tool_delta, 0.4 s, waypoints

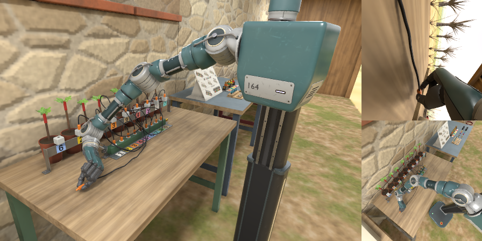R -329 531 655, -38 61 -69, 87 -3 -50, 0, tips 14 37 124, 16 59 126, 7 44 66, -10 41 59, -21 40 53. Base. Camera 558, 2 37 93, 100 -6 0

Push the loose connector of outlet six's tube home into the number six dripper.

R461495460485529485500t502510497i502488497m500501497r499501497l500501498 B500500500
